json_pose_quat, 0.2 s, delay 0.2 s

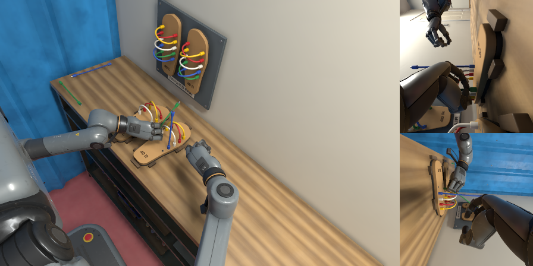R 561 -138 137, 76 41 -50, -30 91 30, 8, tips 17 29 108, 25 64 109, 6 44 75, -13 40 67. L 533 77 44, 84 7 -54, -27 91 -31, 0, tips 18 -38 107, 24 -51 109, 6 -45 63, -14 -44 56. Base. Camera 166 -424 779, 51 42 -75, 75 -65 15
{"right": {"position": [0.561, -0.138, 0.137], "rotation": [0.456, -0.064, 0.864, 0.205], "gripper": 0.008, "thumb": [0.017, 0.029, 0.108], "index": [0.025, 0.064, 0.109], "middle": [0.006, 0.044, 0.075], "ring": [-0.013, 0.040, 0.067]}, "left": {"position": [0.533, 0.077, 0.044], "rotation": [0.477, -0.197, 0.854, -0.071], "gripper": 0.000, "thumb": [0.018, -0.038, 0.107], "index": [0.024, -0.051, 0.109], "middle": [0.006, -0.045, 0.063], "ring": [-0.014, -0.044, 0.056]}, "base": [0.000, 0.000, 0.000]}

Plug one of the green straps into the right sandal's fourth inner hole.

{"right": {"position": [0.562, -0.137, 0.137], "rotation": [0.455, -0.064, 0.864, 0.205], "gripper": 0.009, "thumb": [0.017, 0.028, 0.108], "index": [0.026, 0.064, 0.109]}, "left": {"position": [0.533, 0.078, 0.034], "rotation": [0.471, -0.197, 0.857, -0.067], "thumb": [0.023, -0.065, 0.087], "index": [0.022, -0.026, 0.086], "middle": [0.006, -0.045, 0.062]}}
